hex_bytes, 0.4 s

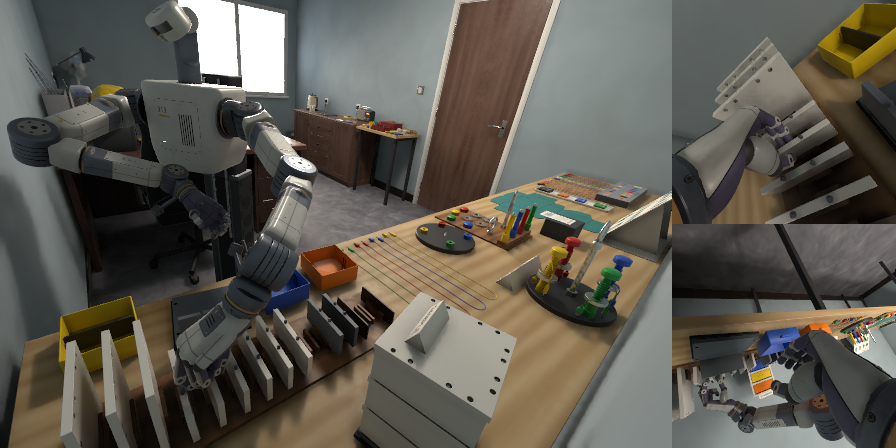R -315 404 726, 46 -1 -89, 63 71 32, 27, tips 15 26 125, 21 67 125, 4 68 125, -12 69 122, -28 71 109. L -175 463 342, 0 100 0, 81 0 58, 17, tips 15 -31 125, 23 -62 126, 6 -63 126, -10 -40 66, -21 -39 59. Base. Camera 1314, 4 44 90, 100 -8 0

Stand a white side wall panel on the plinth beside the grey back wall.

800800800800800800B88800800800800800800800800800800800800800800800800800800800800800F2C7FF7D37F07F38278007ED827800800800800800800800800800800
